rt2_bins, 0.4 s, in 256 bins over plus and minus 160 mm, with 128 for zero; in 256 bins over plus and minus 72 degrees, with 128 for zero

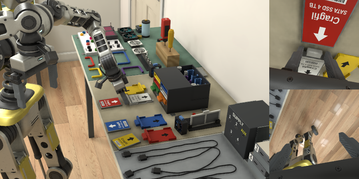R 290 -349 413, 0 0 -100, -29 -96 0, 110. L 347 298 19, 30 17 -94, -49 87 0, 48. Base. Camera 744 -1128 931, -21 84 -50, 97 24 1

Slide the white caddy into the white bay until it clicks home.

0 128 128 128 128 128 128 0 128 129 127 128 128 128 201 128 128 128
